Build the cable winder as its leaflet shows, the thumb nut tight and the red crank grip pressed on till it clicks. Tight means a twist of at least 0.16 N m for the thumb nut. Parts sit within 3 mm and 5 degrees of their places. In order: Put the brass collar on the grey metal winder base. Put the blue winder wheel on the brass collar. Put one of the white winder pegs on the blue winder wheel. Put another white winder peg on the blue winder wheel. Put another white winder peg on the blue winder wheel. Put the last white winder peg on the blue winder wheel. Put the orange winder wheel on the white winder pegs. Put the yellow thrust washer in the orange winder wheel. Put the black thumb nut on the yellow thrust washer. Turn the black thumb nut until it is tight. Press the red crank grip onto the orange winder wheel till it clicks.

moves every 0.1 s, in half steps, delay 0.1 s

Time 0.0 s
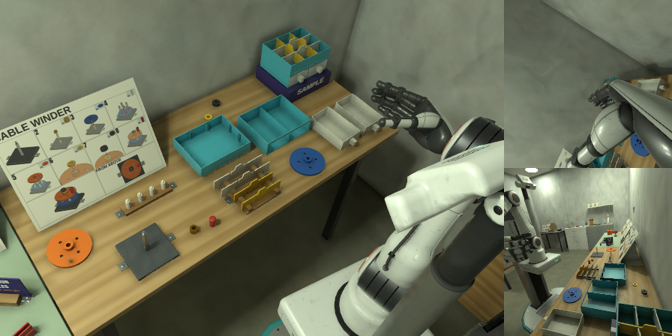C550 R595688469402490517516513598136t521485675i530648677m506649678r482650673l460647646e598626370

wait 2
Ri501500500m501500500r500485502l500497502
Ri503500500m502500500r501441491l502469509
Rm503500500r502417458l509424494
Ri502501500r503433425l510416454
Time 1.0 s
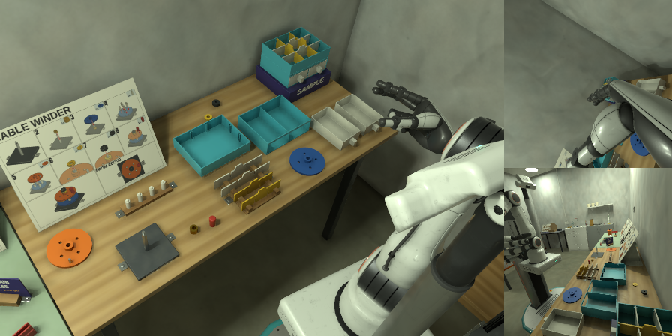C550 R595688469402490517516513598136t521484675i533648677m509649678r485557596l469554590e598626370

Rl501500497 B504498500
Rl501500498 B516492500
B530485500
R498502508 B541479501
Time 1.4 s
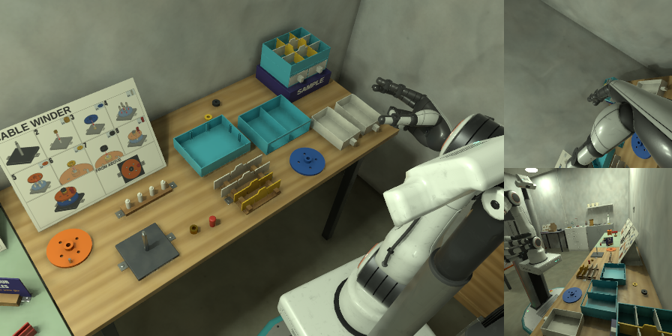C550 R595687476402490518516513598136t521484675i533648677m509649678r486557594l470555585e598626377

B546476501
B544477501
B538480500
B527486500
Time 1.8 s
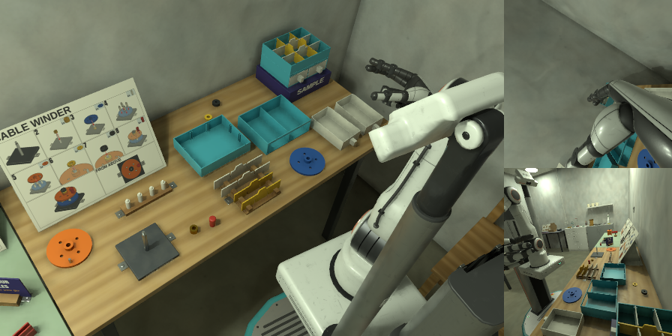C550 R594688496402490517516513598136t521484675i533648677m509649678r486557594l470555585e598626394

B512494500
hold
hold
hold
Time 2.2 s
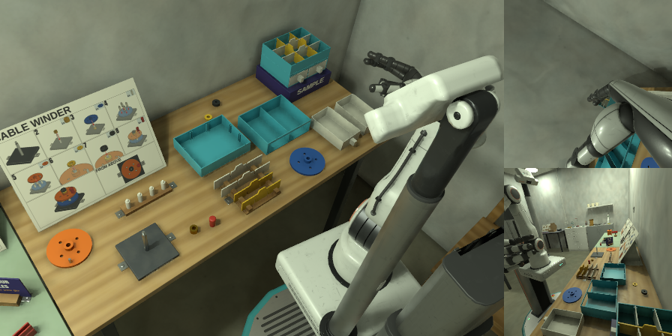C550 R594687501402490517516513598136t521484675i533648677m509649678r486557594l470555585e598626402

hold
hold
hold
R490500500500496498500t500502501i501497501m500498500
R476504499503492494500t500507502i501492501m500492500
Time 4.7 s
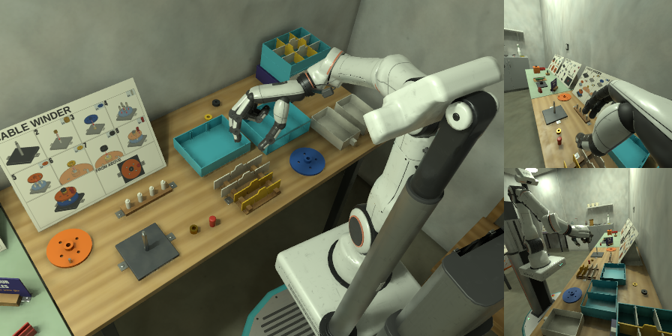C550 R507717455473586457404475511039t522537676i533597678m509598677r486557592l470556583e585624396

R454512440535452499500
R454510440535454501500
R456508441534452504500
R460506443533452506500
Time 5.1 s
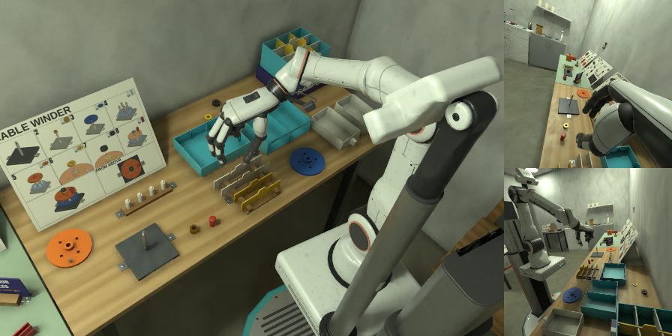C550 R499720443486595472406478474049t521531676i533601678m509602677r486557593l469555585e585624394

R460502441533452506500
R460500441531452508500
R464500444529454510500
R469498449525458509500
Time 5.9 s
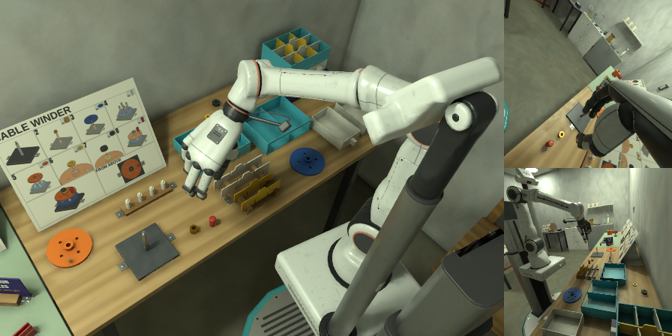C550 R483721422483598507445496416049t521531676i533602678m509602677r486557593l469555585e587624390

R497498493502494502500
hold
hold
hold
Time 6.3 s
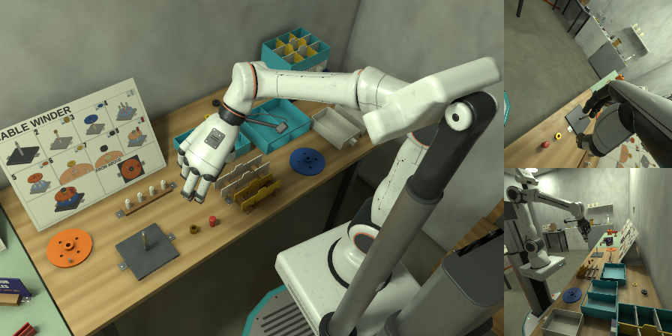C550 R482721421482598508449497414049t521531676i533602678m509602677r486557593l469555585e587624390

hold
hold
R504498501
hold
hold
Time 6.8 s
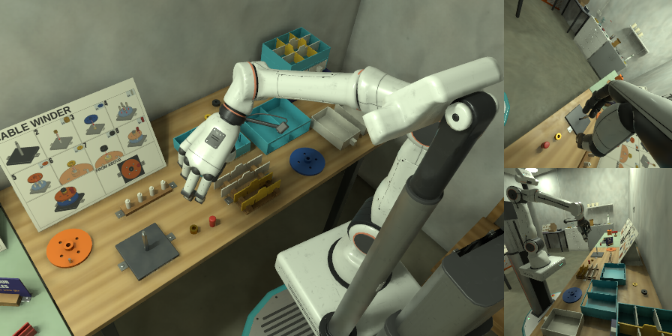C550 R483721421482598508448497414049t521531676i533602678m509602677r486557593l469555585e587624390

hold
R502502500
R502512500e500514500
R502526500e500530500
R502538500e500540500
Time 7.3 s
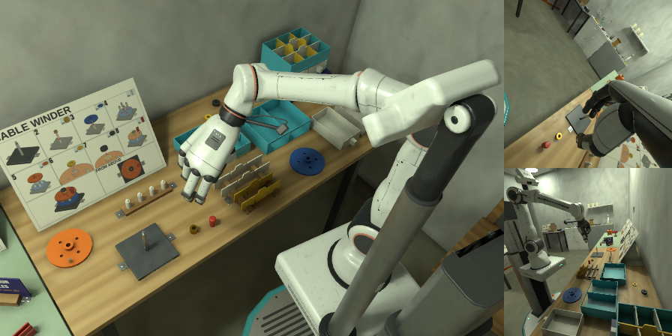C550 R483724421482598508448497414049t521531676i533602678m509602677r486557593l469555585e587625390

R502546500e498540502
R502552500e497540504
R502546500e498540502
R502536500e500540500
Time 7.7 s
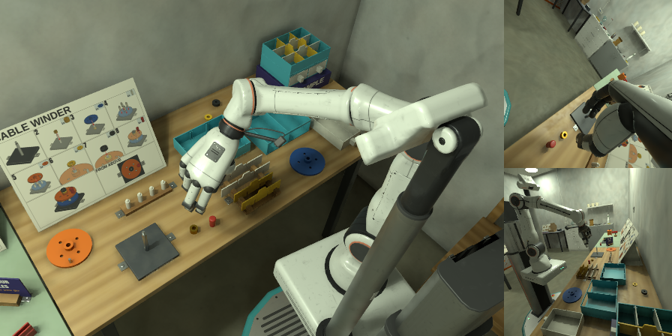C550 R483735421482598507448497414049t521531676i533602678m509602677r486557593l469555585e586636391

R502536500e502542498
R502536500e502542498
R502538500e500542500
R502540500e500542500
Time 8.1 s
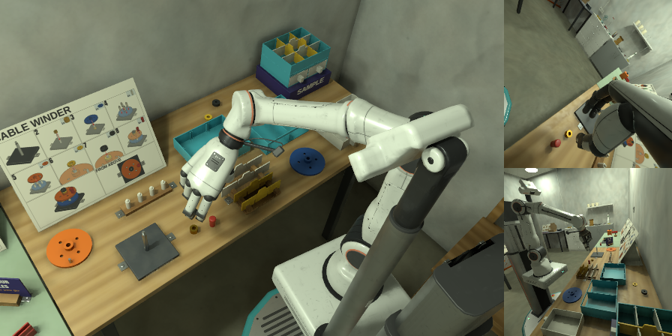C550 R483743421482598508448497414049t521531676i533602678m509602677r486557593l469555585e586643391

R502542500e500542500
R502540500e500542500
R502530500e502542498
R502518500e505532497
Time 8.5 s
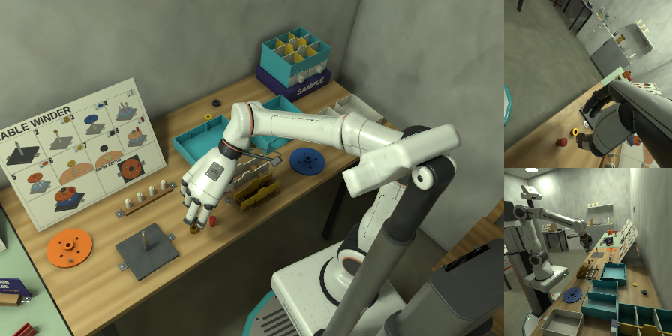C550 R483752421482598508448497414049t521531676i533602678m509602677r486557593l469555585e586655391

hold
hold
hold
hold
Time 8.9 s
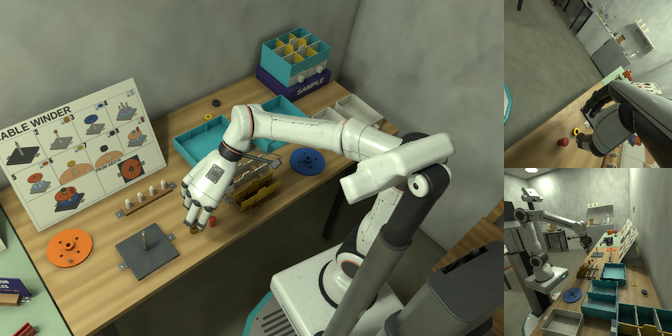C550 R483753421482598508448497414049t521531676i533602678m509602677r486557593l469555585e587656390

hold
R496504501498500498500t500504500i500497500m500496500
R489510506497500495500i500496500
R480520510494500489500i500496500m500496500
R473526511492500486500t500503500i500497500m500497500
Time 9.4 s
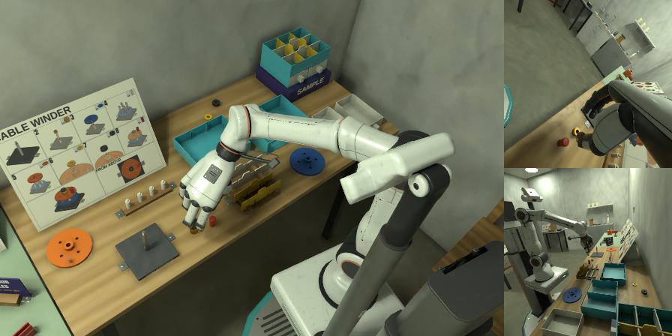C550 R481755421485599506448497414042t521535676i533598678m509598677r486557593l469555585e581657394

R469534512493500484500t501505500r500500499l501501499
R469536512495500485500t500500501r500500501l501500500
R475534512494502489500t500502500i500498500m500498500r500500501
R482526507495502493500t501511498i500494499m500494499r500500497l500500497
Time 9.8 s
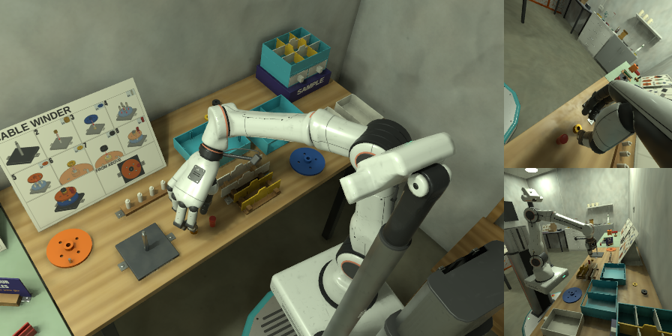C550 R475762423496600501448499414037t522538676i533596678m509596677r486557593l470556584e571658401

R491518504t500501500i501500500m500500501r500500499l500501500
R498510502t500496501r500500501l500500501
Ri500503501
Rm500501500
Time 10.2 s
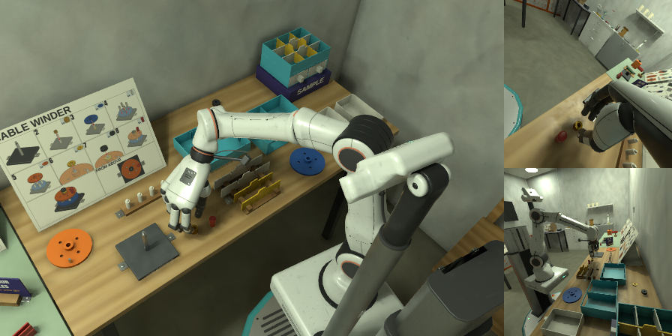C550 R473767424500600499448499415035t522539677i534595678m509595678r486557593l470556584e565660405

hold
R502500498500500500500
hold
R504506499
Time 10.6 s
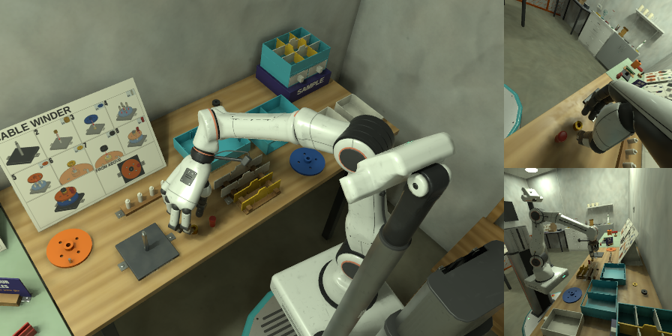C550 R473767424500600499448499415037t522537677i534596678m509595678r486557594l469555585e565660405

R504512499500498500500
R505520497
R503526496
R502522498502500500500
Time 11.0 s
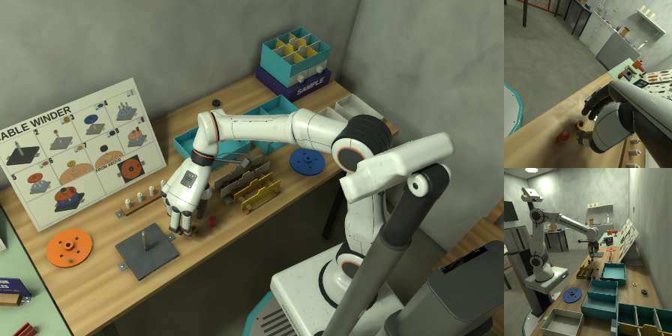C550 R473770424500600499448499414037t522537677i534596678m509595678r486557594l469555585e564661405

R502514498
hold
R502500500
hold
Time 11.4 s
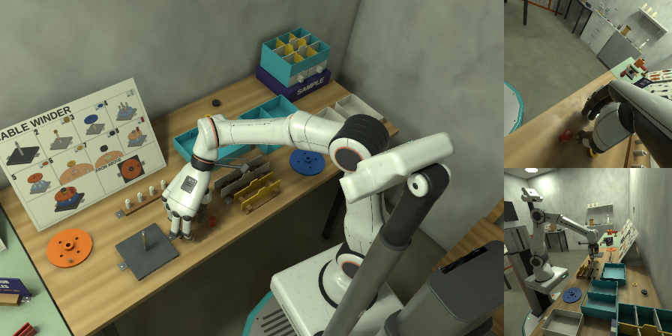C550 R473773423500600500448500414037t522537677i534596678m509595678r486557594l469555585e563661406

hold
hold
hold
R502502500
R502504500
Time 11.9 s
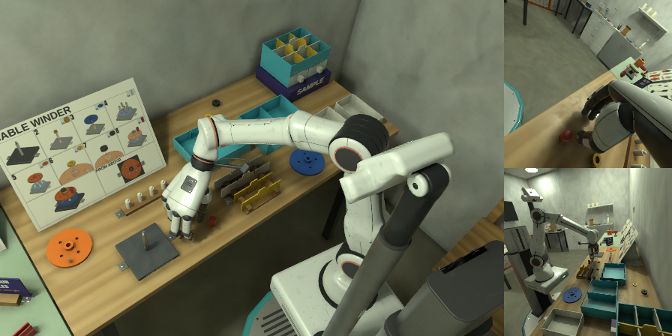C550 R473773424500600500448500414037t522537677i534596678m509595678r486557594l469555585e563661406

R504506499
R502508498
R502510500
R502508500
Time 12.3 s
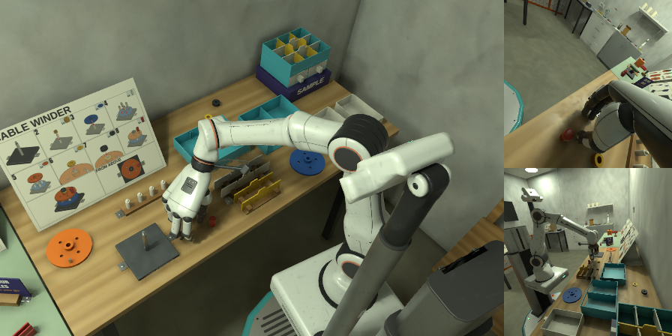C550 R473775423500600500448500414037t522537677i534595678m509595678r486557594l469555585e563661406

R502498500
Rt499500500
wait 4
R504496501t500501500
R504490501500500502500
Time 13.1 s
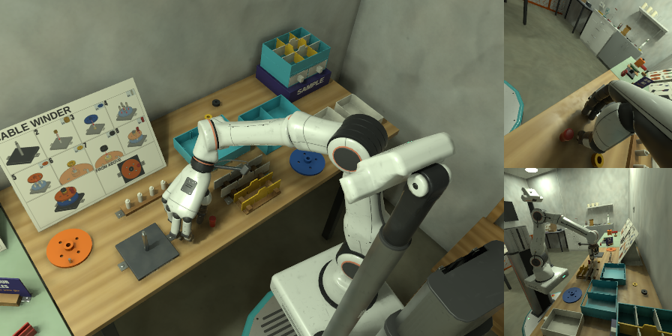C550 R473775424500600500448500414037t521537677i534595678m509595678r486557594l469555585e563661406

R501484504499502504500
R500480512501506504500
R497478524501510504500
R495474536501514504500
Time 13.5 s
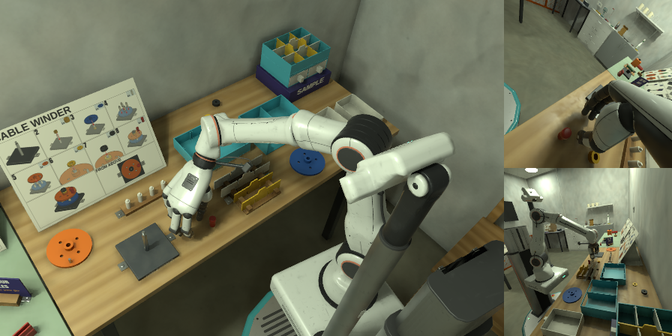C550 R473771425497600501446499416036t521538677i534595678m509595678r486557594l469555585e564660405

R491478549501518504500t500499500
R487482555502520502500
R488492553500518500500
R489498547498516498500
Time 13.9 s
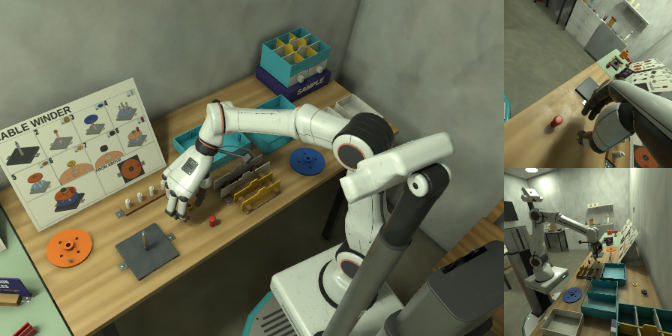C550 R469767438496600501434498425037t521537677i534595678m509595678r486557594l469555585e565661408

R494506533497512495500
R495508524499508496500
R500508512500504498500
R502504502
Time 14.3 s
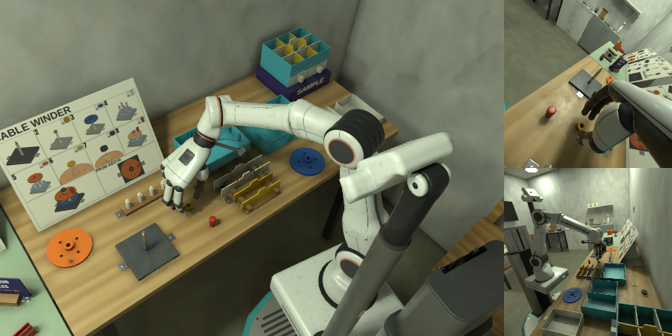C550 R468769443499600499429499430037t521537677i534595678m509595678r486557594l469555585e562662411

R502502498
hold
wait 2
R502502498500500498500
R500506498
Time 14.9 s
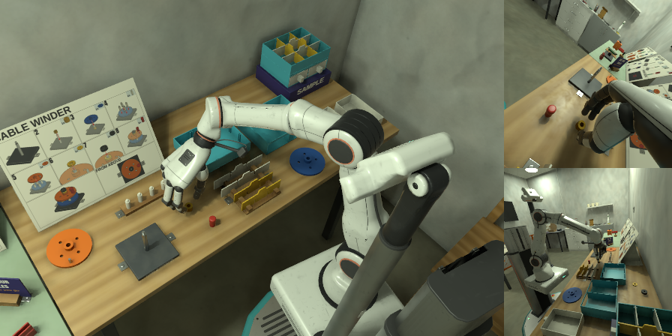C550 R468770443499600500429499430037t521537677i534595678m509595678r486557594l469555585e561663411

R500508498
R502508500
R502508500
R502508498
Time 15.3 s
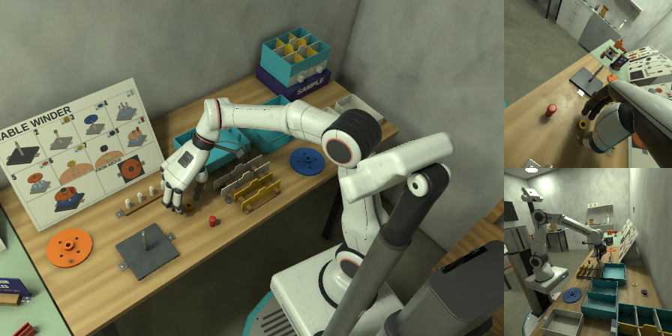C550 R468772443500600500429500430037t521537677i534595678m509595678r486557594l469555585e561663412

R502508498
R502508500
R502508500
R502508500
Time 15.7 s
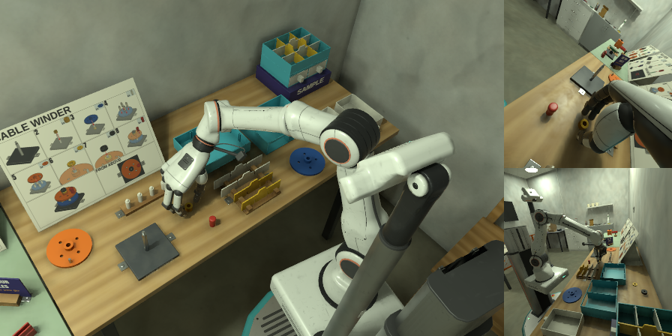C550 R468774443500600500429500430037t521537677i534595678m509595678r486557594l469555585e560663413

R502508498
R502498500
hold
hold
R502498498
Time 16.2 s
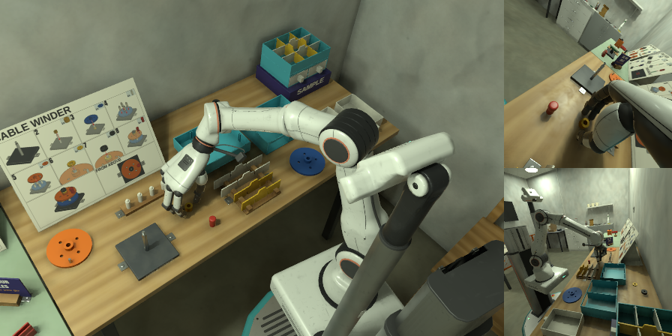C550 R467775443500600500429500430037t521537677i533595678m509595678r486557594l469555585e560664413

hold
Rt500501500
Rt500502500i500499500m500499500
Rt500506500i500494500m500495500
hold
Rt500505500i500494500m500495500
Rt500505500i500494500m500495500
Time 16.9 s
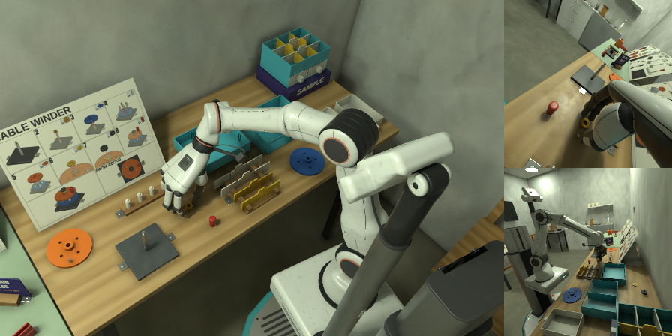C550 R467775443500600500429500430027t521542677i533590678m509591678r486557594l469555585e560663413

Rt500505500i500494500m500495500
Rt500505500i500494500m500495500
Rt500502500i500494500m500495500
Rt500500499i500499500m500495500
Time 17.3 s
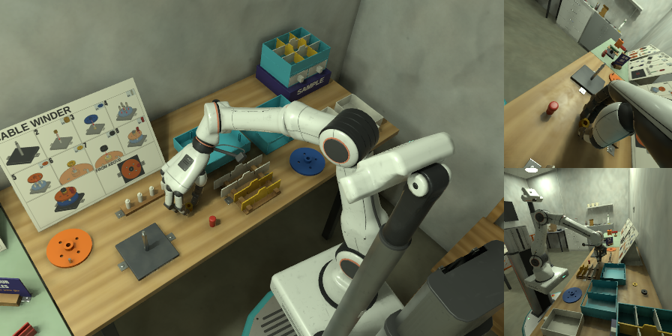C550 R467775443500600500429500430017t521546677i534584679m509585678r486557594l469555585e560663413

Rt500503499i500497499m500499499
Rt501514497i499493498m500497498r500500498l501500498
Rt502522493i498489496m500493496r500500496l501501496
Rt502520494r500500496
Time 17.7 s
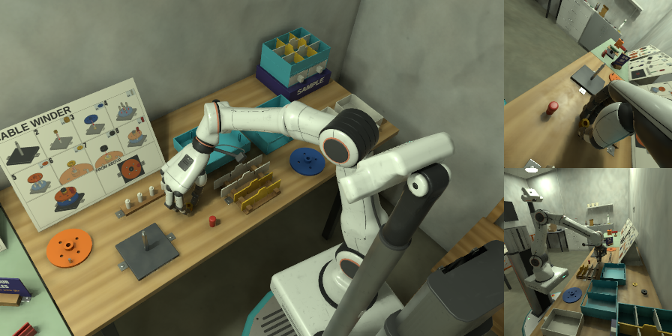C550 R467775443500600500429500430014t521547677i534582679m509582678r486557593l470555584e560663413

Ri497489496m500492497r500500496l501501496
Rt503518495i497488496r500500496l501501496
R504496499t504517495r500501496
R504494499r500501496l500501497
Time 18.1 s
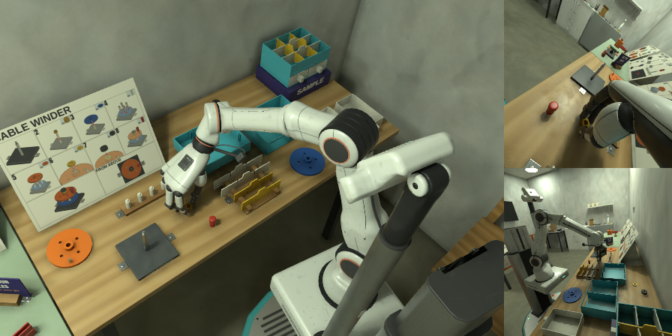C550 R467775443500600500429500430012t520549676i534582678m509582678r486557588l470557579e560663413

R501488496502500502500
R496478491503500505500i498489496r500501496l500501497
R490466480504498509500
R484456466507498516500r499501497l500501497
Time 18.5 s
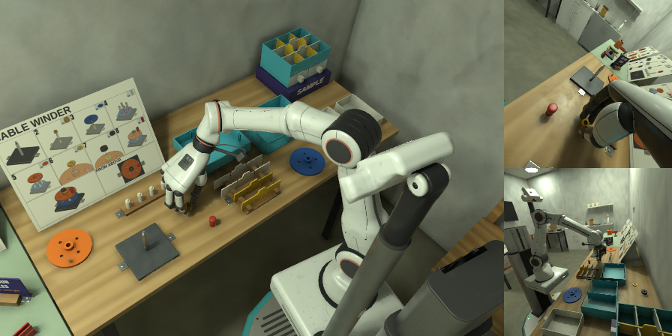C550 R467772442498600501429499430012t521549677i534582679m509582678r486558583l470558575e561663411

R477448451508498520500
R469442439510498524500r499502498
R460438431506498522500t504519494i497488496m499492496
R457436427502498513500t504522493i497487496m499491496r500502499
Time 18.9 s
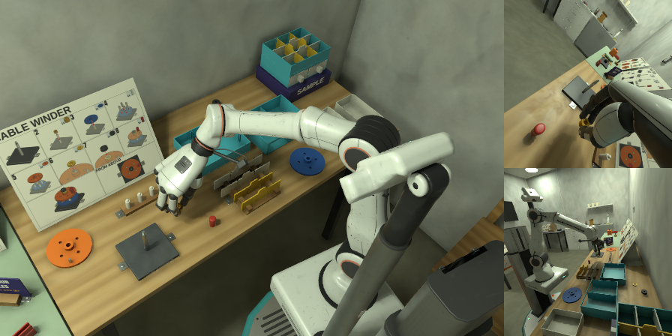C550 R460760430482598507430493429012t521549677i535582678m509582678r486560580l469559572e571658400

R453438428498498500500t504524492i496486495m499490495
R448438429494498489500t505525491i496485494
R451446438491498482500
R457460447490498478500
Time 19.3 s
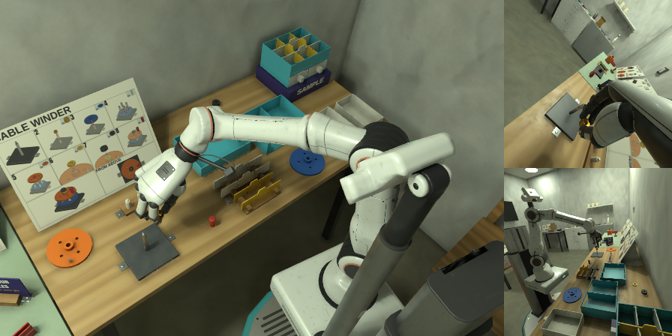C550 R450748416484598506431493428011t521549676i534582679m508581677r486561579l469559572e570658398

R467476459492498480500
R479494472494500487500
R489508484495500493500
R497516493
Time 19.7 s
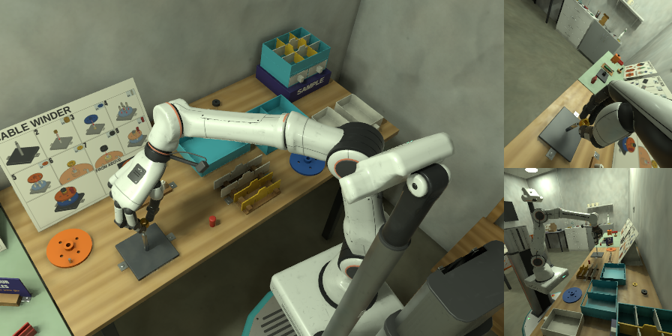C550 R443744405500600501431500427011t521550676i534582679m508581677r486561579l469559572e559661400

R500514498
R502510500
R502506500
R502502500
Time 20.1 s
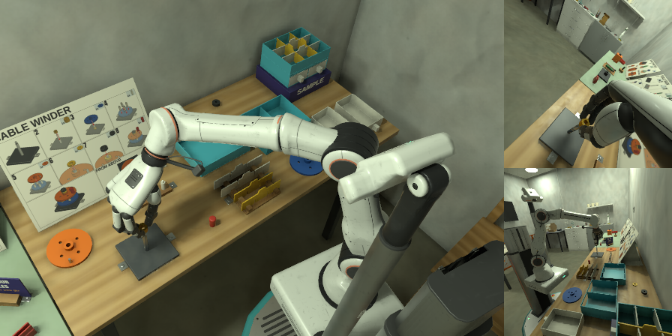C550 R443747405500600500432500427011t521550676i534582679m508581677r486561579l469559572e558662401

hold
hold
hold
R502500500496500501500
R502502502489500502500
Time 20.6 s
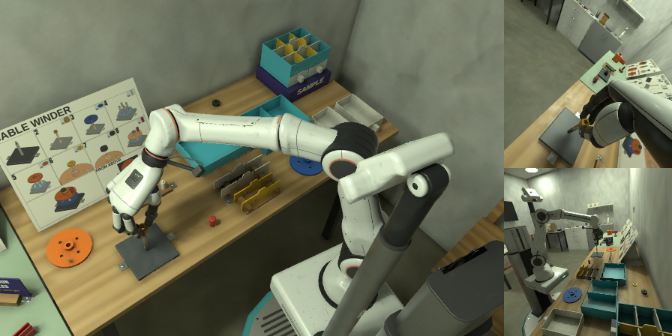C550 R443747405500600500432500427011t521550676i534582679m508581677r486561579l469559572e558662401

R502506502489500502500
R502506500
R502506498
R502506500t504524492i496483494m500491496
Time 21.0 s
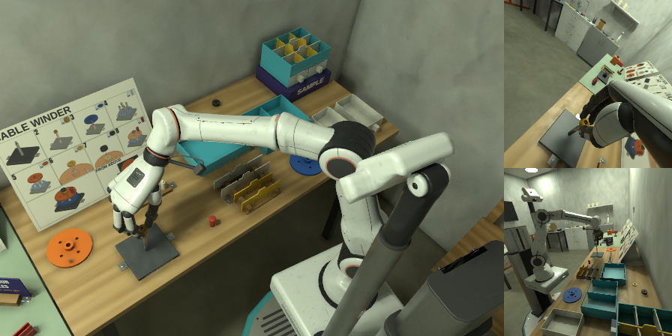C550 R443749405499600494432495427011t521550676i534582679m508581677r486561579l469559572e557662402

R502508500
R502508500
R502508498
R502506498
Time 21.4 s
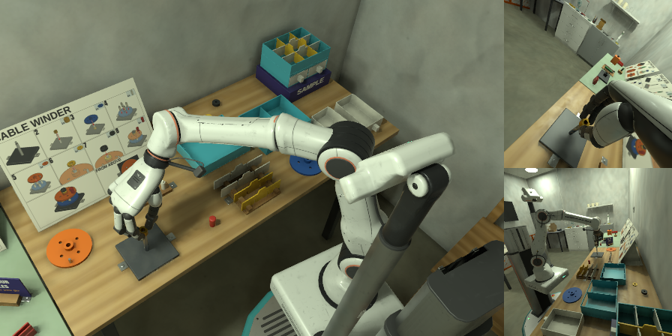C550 R443750405499600494432495427011t521549676i534582679m508581677r486561579l469559572e557662402

R502508500
R502508500
R502508500
R502508498
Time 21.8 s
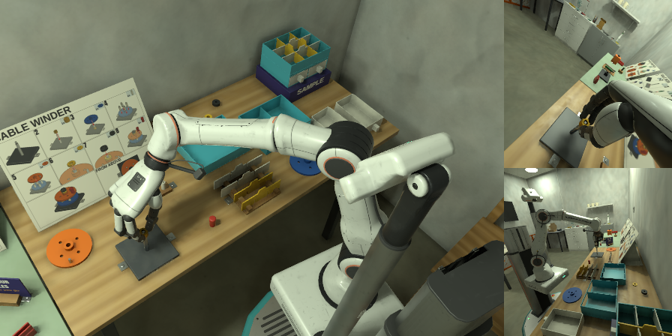C550 R443752405499600494432495427011t521549676i534582679m508581677r486561579l469559572e556663402

hold
hold
R502498500
hold
hold
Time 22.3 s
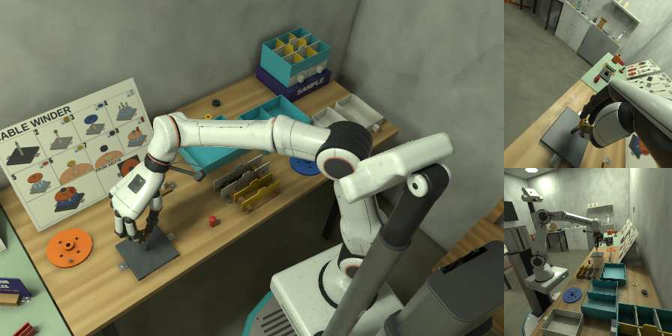C550 R443754405499600494432495427011t521549676i534582679m508581677r486561579l469559572e556663402

R502500500t503525492i497485495m500490496
R502504498
R502514498
R502522500t502517495i498489496m500493497
R502528500
